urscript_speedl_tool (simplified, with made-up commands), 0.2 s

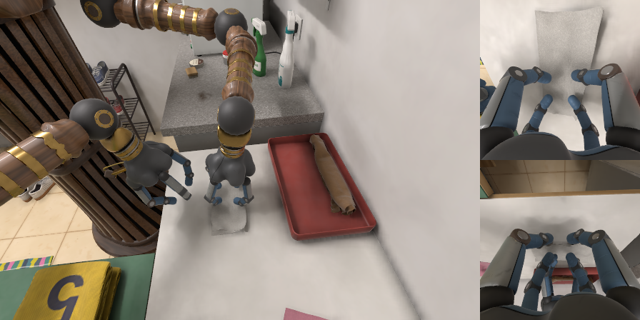R -201 520 367, 36 93 3, 61 -26 75, 44, tips 0 -32 179, 32 0 179, 0 32 179, -32 0 179. L -67 562 385, -16 99 -1, 65 11 76, 60, tips 0 43 177, 36 0 175, 0 -36 175, -39 0 176. Base. Camera 1419, -4 74 68, 100 5 0

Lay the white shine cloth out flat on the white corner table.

right: speedl(in_tool([0.000, 0.000, 0.000, 0.00, 0.00, 0.00]), a=5)
right: rq_move(197)
right: set_thumb([0.000, 0.000, 0.000])
right: set_index([0.000, 0.000, 0.000])
right: set_middle([0.000, 0.000, 0.000])
right: set_ring([0.000, 0.000, 0.000])
left: speedl(in_tool([0.004, -0.003, -0.002, 0.00, 0.00, 0.00]), a=5)
left: rq_move(153)
left: set_thumb([0.000, 0.000, 0.000])
left: set_index([0.000, 0.000, 0.000])
left: set_middle([0.000, 0.000, 0.000])
left: set_ring([0.000, 0.000, 0.000])
set_base([0.000, 0.000, 0.00])
